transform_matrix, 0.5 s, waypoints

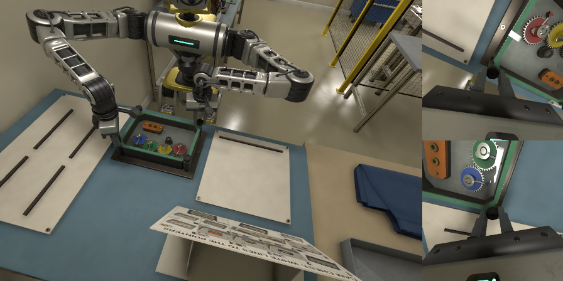R 460 -150 88, 0 0 -100, 90 43 0, 25. L 296 114 89, 0 0 -100, 23 -97 0, 25. Base. Camera 873 196 692, -63 -3 -77, -17 98 11
right matrix: -0.435 0.901 0.002 0.460 0.901 0.435 -0.001 -0.150 -0.002 0.001 -1.000 0.088; gripper: 0.025
left matrix: 0.973 0.230 -0.003 0.296 0.230 -0.973 0.001 0.114 -0.003 -0.002 -1.000 0.089; gripper: 0.025
base: 0.000 0.000 0.000

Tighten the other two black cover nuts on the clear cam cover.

right matrix: 0.306 0.952 0.000 0.460 0.952 -0.306 -0.002 -0.150 -0.002 0.001 -1.000 0.089; gripper: 0.017
left matrix: 0.653 -0.757 -0.001 0.296 -0.757 -0.653 0.004 0.114 -0.003 -0.002 -1.000 0.089; gripper: 0.017
